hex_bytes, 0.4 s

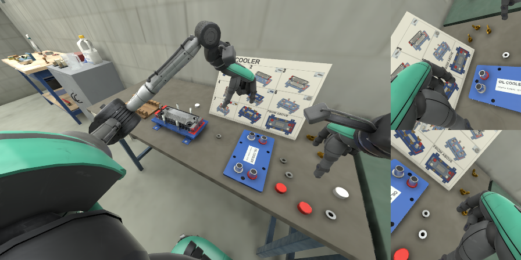R 294 299 197, 1 100 2, 50 -2 86, 60, tips 15 -4 125, 16 98 126, 6 44 74, -10 40 66, -22 40 59. L 129 243 387, 0 100 -1, -98 0 -19, 58, tips 15 3 125, 15 -96 126, 6 -44 73, -10 -40 65, -21 -39 59. Base. Head 34 37. Camera 1297, -5 68 73, 100 7 0

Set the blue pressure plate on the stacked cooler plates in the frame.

98E7828118197F76687087FC8207F47F67DE7EF80780080E8007F98108008008008196EB8D68087FB9867657FE7977FD7FA8427FB8008048047F18018097FC7FE807800800800800800
